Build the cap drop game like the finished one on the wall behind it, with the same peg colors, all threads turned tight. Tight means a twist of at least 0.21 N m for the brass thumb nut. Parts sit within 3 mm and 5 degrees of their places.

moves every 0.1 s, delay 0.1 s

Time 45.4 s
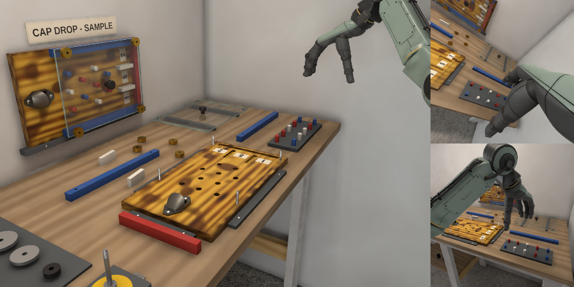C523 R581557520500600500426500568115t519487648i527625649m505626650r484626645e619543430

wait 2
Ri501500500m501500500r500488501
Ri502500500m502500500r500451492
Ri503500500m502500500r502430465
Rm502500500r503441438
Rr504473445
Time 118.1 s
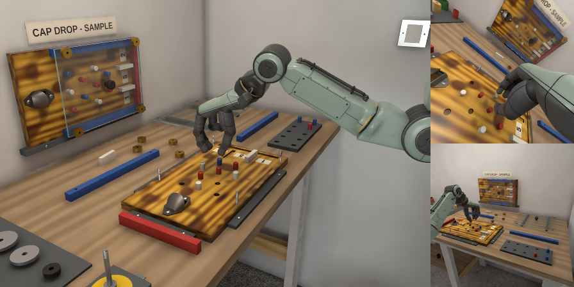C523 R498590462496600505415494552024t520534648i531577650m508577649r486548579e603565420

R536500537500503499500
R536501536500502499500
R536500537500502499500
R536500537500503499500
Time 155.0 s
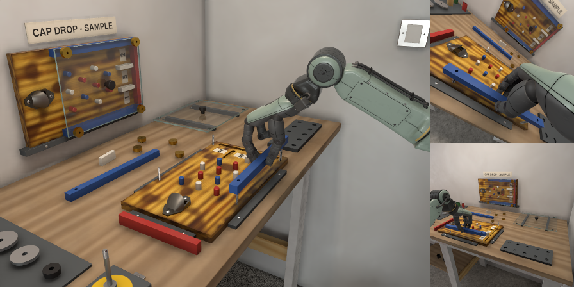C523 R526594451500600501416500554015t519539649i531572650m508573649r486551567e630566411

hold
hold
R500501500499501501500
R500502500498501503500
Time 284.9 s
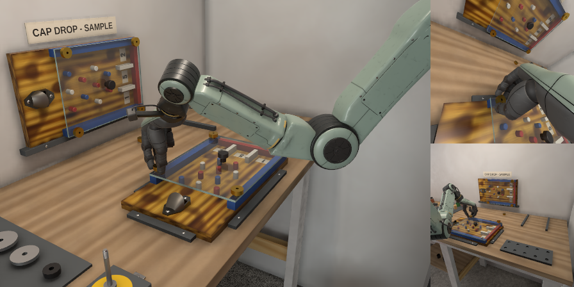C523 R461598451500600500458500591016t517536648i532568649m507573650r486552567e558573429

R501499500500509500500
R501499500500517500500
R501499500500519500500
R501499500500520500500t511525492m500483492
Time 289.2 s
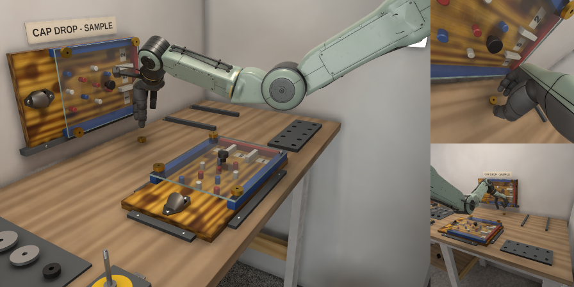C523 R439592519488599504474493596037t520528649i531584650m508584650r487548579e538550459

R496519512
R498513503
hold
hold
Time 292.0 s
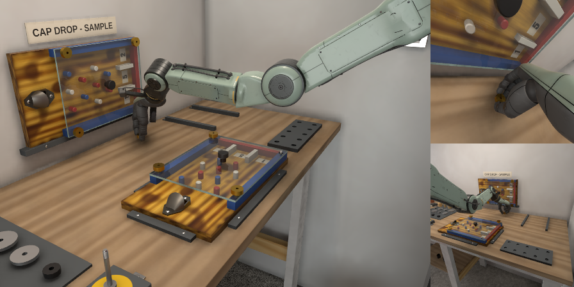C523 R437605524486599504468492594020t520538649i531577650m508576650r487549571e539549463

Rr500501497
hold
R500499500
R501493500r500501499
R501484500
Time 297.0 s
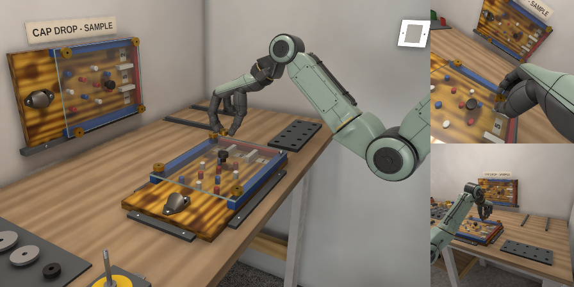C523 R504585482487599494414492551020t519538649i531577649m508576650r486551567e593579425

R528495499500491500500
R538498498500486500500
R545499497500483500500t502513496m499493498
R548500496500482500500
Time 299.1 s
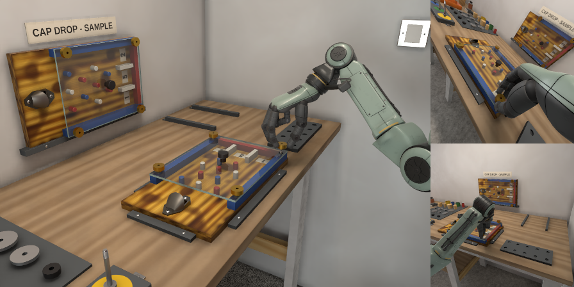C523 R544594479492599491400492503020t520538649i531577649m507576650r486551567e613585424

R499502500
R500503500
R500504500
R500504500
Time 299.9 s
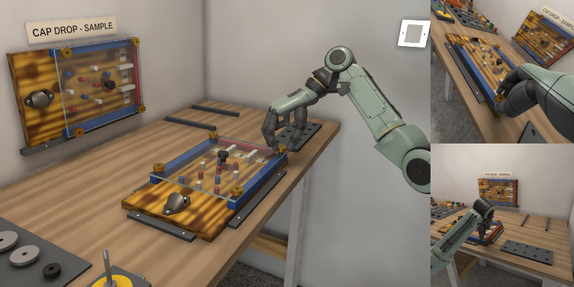C523 R543596479492599491400492503020t520537649i531577649m507576650r486551567e613585422

R500500500
R500501500500501500500
R500501500500508500500
R500501499500515500500
R500500499500519500500
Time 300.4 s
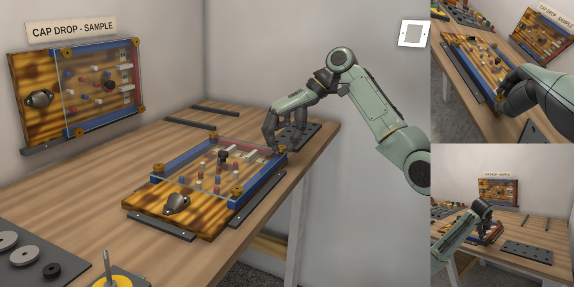C523 R543597479492599492401492511020t520537649i531577649m507576650r486551567e614586421

R500500499500520500500
R500501499501519500500
R499501499501518500500t500510497i499496499m500495498
R500500499500511500500t500503499i500499499m500498499
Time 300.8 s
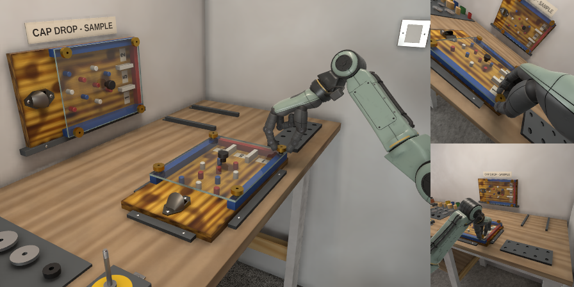C523 R543597478490599495408493539020t520537649i531577649m507576650r486551567e617588413

Rt500499500i500501500m500501500
R499500500
Rt501499500i500501500
R499500500501494499500i500501500m500501500
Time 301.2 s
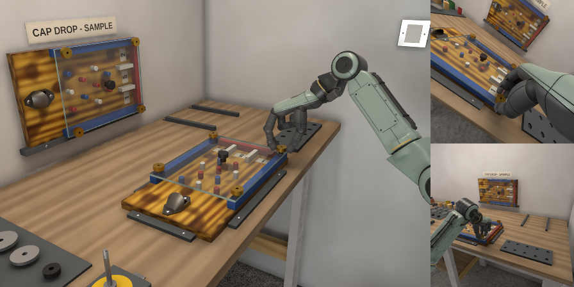C523 R543596478490599496411493545023t519535649i531578649m507578650r486551567e617589411

R499500500502488498500t501498500i500503500m500503500
R499501501502486497500t500492500i500507501m500507500r500499504
R498501501502486497500m500506500r500499506
R498500500502486497500t500495499i500503500r500499506
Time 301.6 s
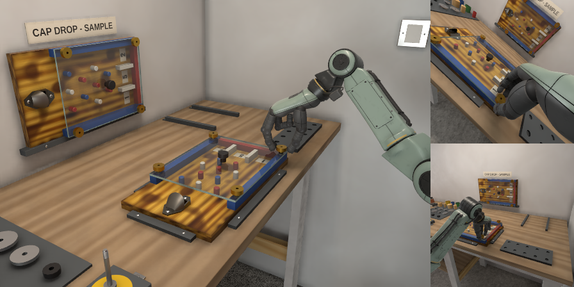C523 R543597478494600497404495529033t520530649i531583650m507582650r487551569e616588414

R498500500502486497500t500499500m501500500r500499507
R498500500502486497500t500501500i500499500r500499506
R499501500502487497500r500499505
R499500500501492498500
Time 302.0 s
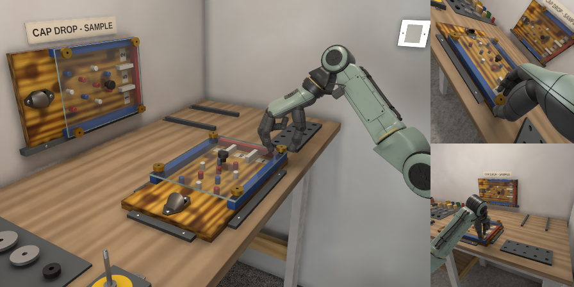C523 R542597479499600500400499508037t519528649i531584650m508584650r487549578e613586419

hold
hold
R501500500500500500500
hold
R499500500
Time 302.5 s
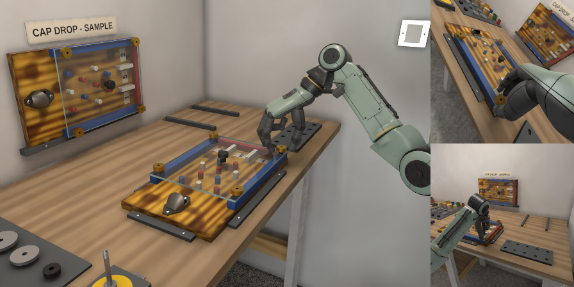C523 R542597479500600500400500503036t520529649i531584650m508584650r487549579e611585421

R496500500500500502500
R492500499500500504500
R489500492
R486500485
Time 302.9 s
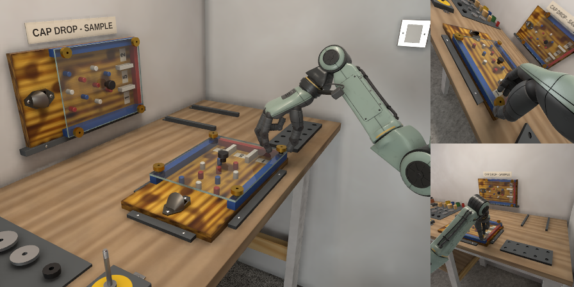C523 R540597478497600500400497503040t519525649i531584650m508584650r487549579e612585421

R481500489t502506499
R477500499t502509499
R480500511t499511498
R489500520t497509499
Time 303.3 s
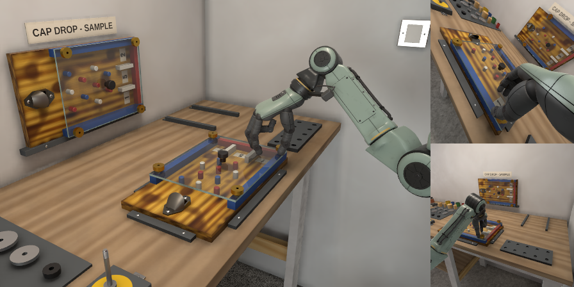C523 R532597475497600500400497503039t523526649i531584650m508584650r487549579e609585420

R502500523t495505499
R513500520t494500500
R521500509t494496501
R523500497t496492501
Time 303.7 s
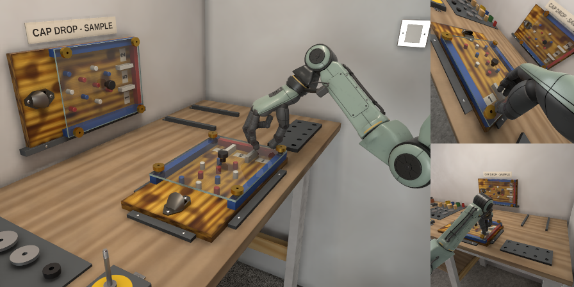C523 R533597483496600500400496503026t519539647i531584650m508584650r487549579e607583425

R517501485t500489502
R509501478t503488502
R496501478t507491502
R485501482t511498501
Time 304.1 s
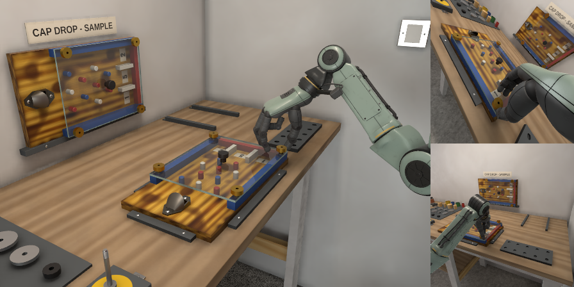C523 R540597478496600500400496503041t511523649i531584650m508584650r487549579e611585421

R478501493t510505500
R477500506t506511499
R485500517t501513499
R496500523t497511499
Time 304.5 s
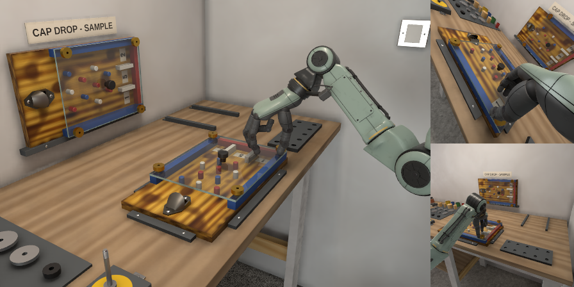C523 R531597476497600500400497503041t526523649i531584650m508584650r487549579e608585421

R509500521t494506499
R519501514t492500500
R523501503t492493501
R522501491t494487503
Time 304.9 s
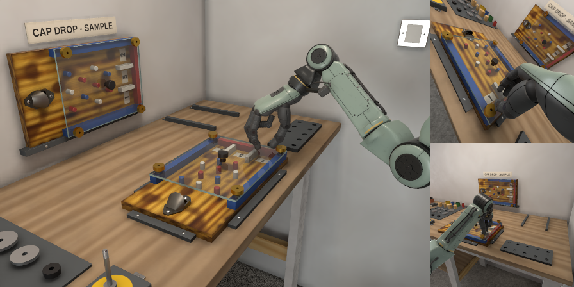C523 R535597483496600500400496503022t521543646i531584650m508584650r487549579e608583425

R514502481t497483503
R503502476t504482504
R490503477t508487503
R480502486t512498502
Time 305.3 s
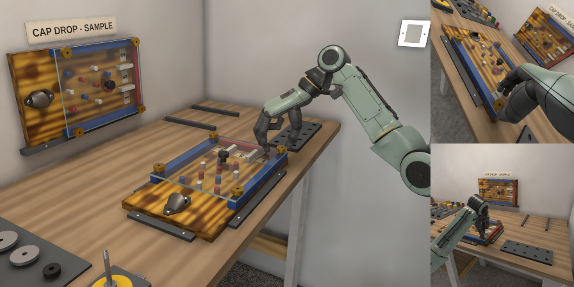C523 R539597477496600500400496503045t510520649i531584650m508584650r487549579e611585420

R477501501t510506500
R480500513t506512499
R491500521t501514499
R503500523t496512499
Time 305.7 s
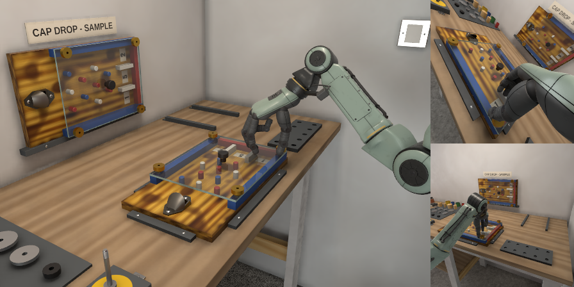C523 R531597477497600500400497503043t530522649i531584650m508584650r487549579e608584421

R515500518t491506499
R523501510t491497500
R524501497t490490502
R519501485t492483503
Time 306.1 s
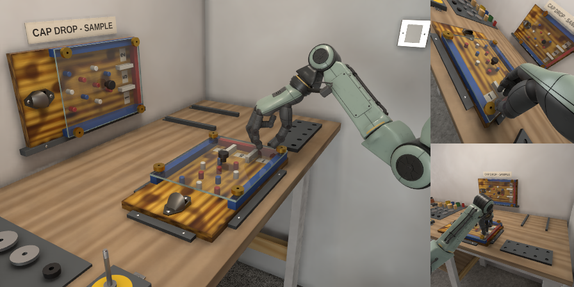C523 R536597483496600500400496503021t521544645i531584650m508584650r487549579e608583425

R508503477t498480504
R496504475t504479504
R485506482t511484504
R478508494t512491503
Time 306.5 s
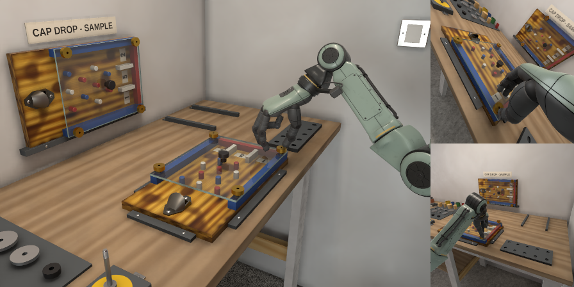C523 R538595476496600502400496503040t506525647i531584650m508584650r487549579e611585420

R480509507t515498503
R486509516t519509502
R497509519t516519501
R507509518t510526500
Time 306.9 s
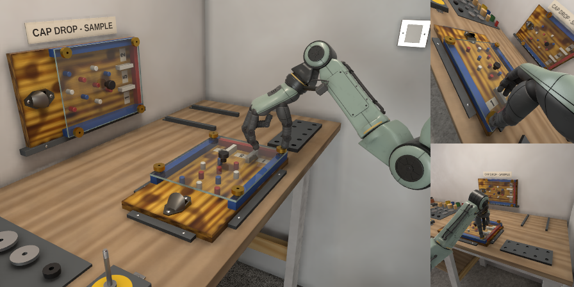C523 R532595480499600501400499503060t522504650i531584650m508584650r487549579e606583424

R515509510t504529498
R519510501t497528497
R520510492t494524496
R518509487t493518497
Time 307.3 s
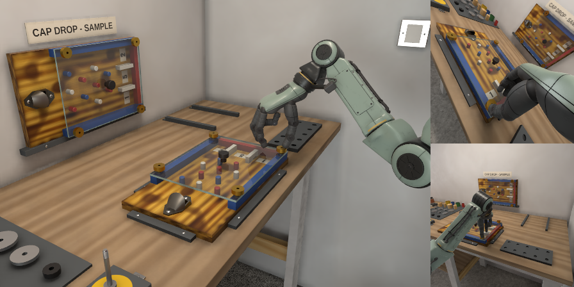C523 R539595482498600500400498503035t530529648i531584650m508584650r487549579e608583425

R510508489t495509498
R503507494t497501500
Rt499496502
Rt500493503
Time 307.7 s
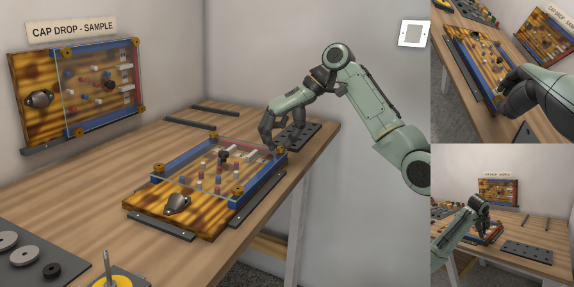C523 R543596479497600501400497503022t520543645i531584650m508584650r487549579e612585421

R500505499t501490503
R500499500t501488503
R501494500t501485503
R501501500t501486503
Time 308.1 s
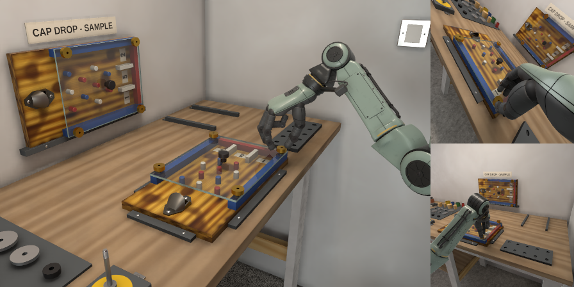C523 R542595479497600500400497503030t520535648i531584650m508584650r487549579e612585421

R501510500t500495501
R500510499t499500500
R500503500
hold
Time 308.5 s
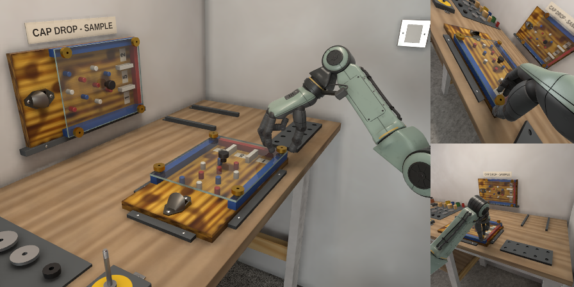C523 R543597479496600500400496503038t520527649i531584650m508584650r487549579e613586420

hold
R496500500
R491500499
R488500492
R486500486
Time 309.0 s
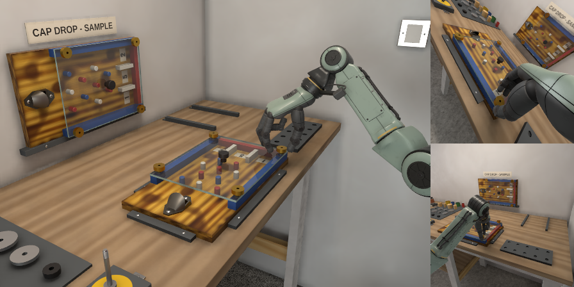C523 R541597479496600500400496503038t519527649i531584650m508584650r487549579e612586420

R482500489t502506499
R478500497t502510499
R480500510t500512498
R487500519t498510498
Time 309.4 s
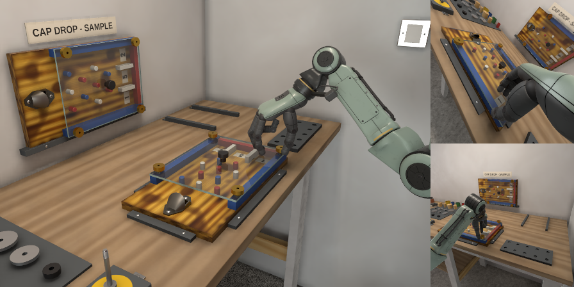C523 R534597474497600500400497503042t522523649i531584650m508584650r487549579e609585420

R499500522t495506499
R510500520t494501500
R518500511t495497501
R522500501t496493501
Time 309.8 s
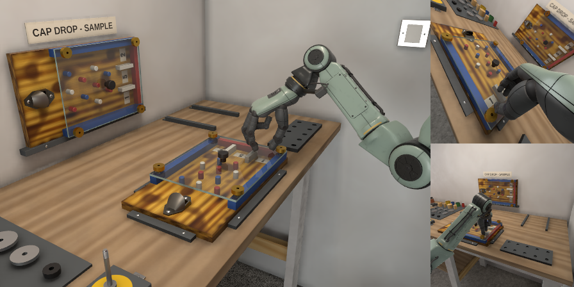C523 R532597482497600500400497503027t521538647i531584650m508584650r487549579e607583425

R519501490t499490502
R513501481t502488502
R501501478t506490502
R490501479t509495501
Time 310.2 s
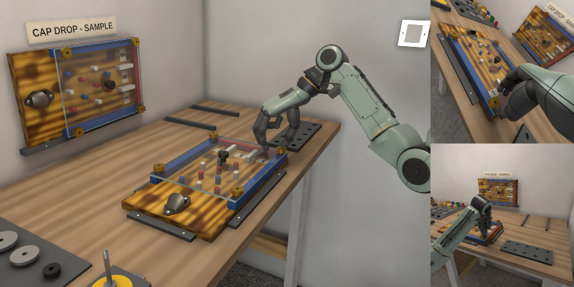C523 R540597480496600501400496503035t511529648i531584650m508584650r487549579e611585422

R481501488t510502501
R477501499t507507500
R481500511t503511499
R489499520t499511499
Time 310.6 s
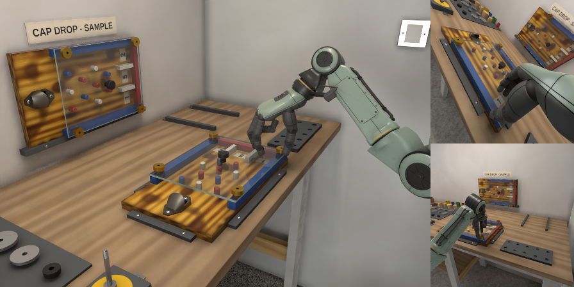C523 R534597475497600500400497503046t524519650i531584650m508584650r487549579e609585420

R500500525t495508499
R510500526t493503499
R521501516t490497500
R529501501t491494501
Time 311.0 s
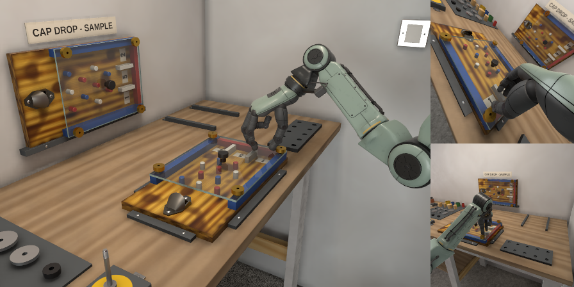C523 R532597483497600500400497503028t526537647i531584650m508584650r487549579e607583426

R526501486t494493501
R517500479t497493501
R508500485t500496501
Rt502499501
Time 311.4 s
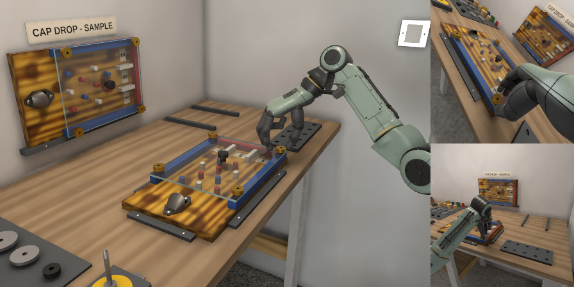C523 R542597480496600500400496503035t517530648i531584650m508584650r487549579e612586421

hold
Rt502501500
hold
R498501501500501498500
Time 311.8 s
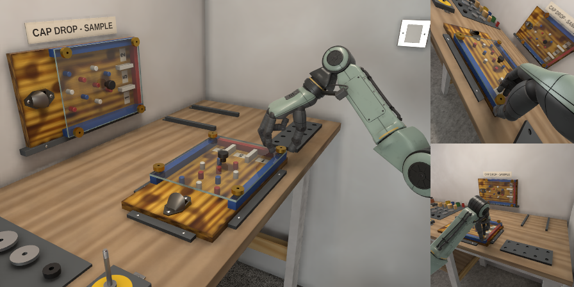C523 R543597479496600500400496503036t519528649i531584650m508584650r487549579e613586420

R497502502500503496500t501503500i500498500m500497500
Rt500506500i500494500m500494500
R499500500
Rt500506500i500494500m500494500
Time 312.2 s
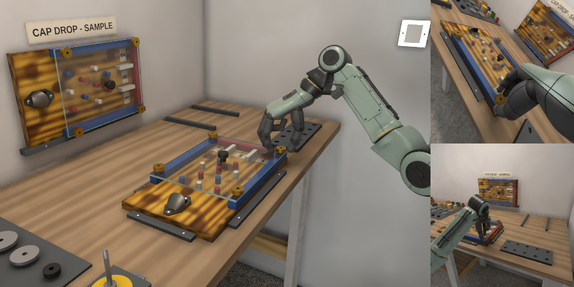C523 R542598479500600500400500505031t519531649i531582650m508581650r487549579e612585421

Rt500500499i500494500m500494500
Ri500494500m500494500
Ri500494499m500499499
Rt500501500i500499500m500498499
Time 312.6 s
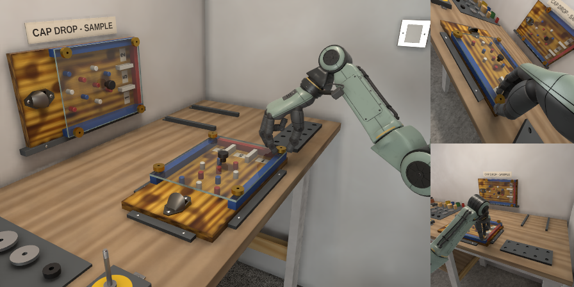C523 R542598479500600500400500505023t519532649i531574650m508575651r487549579e612585421

Rt501512498i499496499m499494498r500500499
Rt502521495i498492497m499490496r500500496
R500500500500501500500i498491497m499490496
R500500501500508500500t502519495i498490497m500489496r500500496
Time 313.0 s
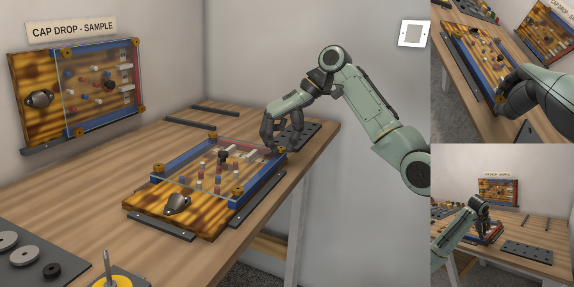C523 R542598479500600500400500505020t520534649i531572650m508573650r487549578e612585421

R500500501500515500500r500500497
R500500500500519500500r500500497
R500500500500520500500t503521494r500501497
R500500501501519500500m499489495r500501497
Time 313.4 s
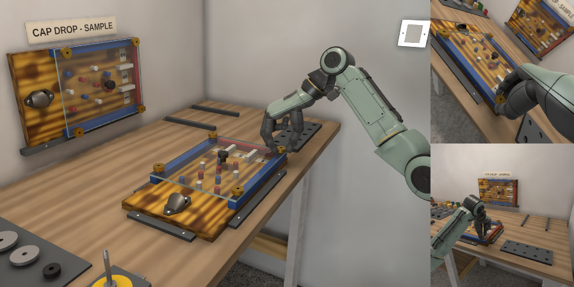C523 R542598479500600500403500524019t517534648i531571650m509573650r487549573e613587417

R500500501501519500500t506524493i498490497m499487495r500501497
R500500501500519500500t507526492i498489496m499486494r500501497
R500500501500519500500t508527491
R500500501500520500500t509527491r500501498
